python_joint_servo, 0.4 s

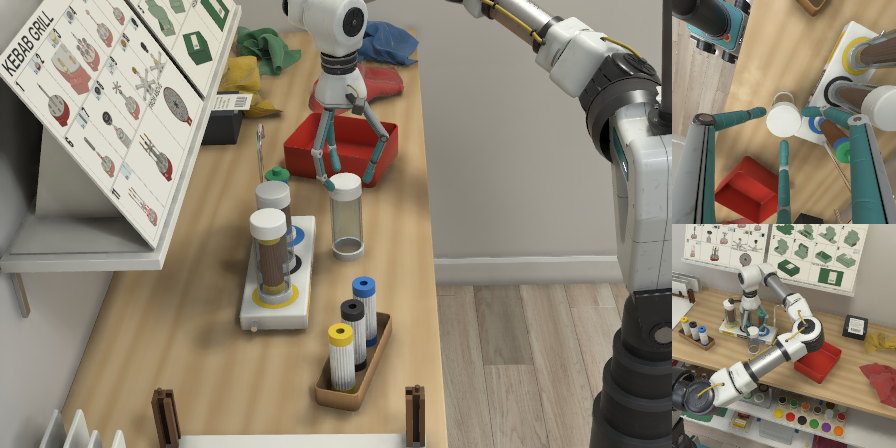R joints 124 46 -105 98 -71 93 -125, 517 -171 163, 0 0 -100, 99 -10 0, 61, tips 0 -37 199, 32 18 199, -32 19 199. Torso joints 270. Base. Camera 401 1331 1042, 8 -84 -54, -100 -6 -5
arm.servo_j([2.171, 0.808, -1.834, 1.709, -1.235, 1.627, -2.174])
arm.gripper.move(0.061)
arm.move_thumb(0.000, -0.037, 0.199)
arm.move_index(0.032, 0.018, 0.199)
arm.move_middle(-0.032, 0.019, 0.199)
torso.move(0.270)
base.move(0.000, 0.000, 0.000)

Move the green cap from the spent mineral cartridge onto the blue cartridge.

arm.servo_j([2.182, 0.803, -1.824, 1.695, -1.224, 1.648, -2.178])
arm.move_index(0.032, 0.019, 0.199)
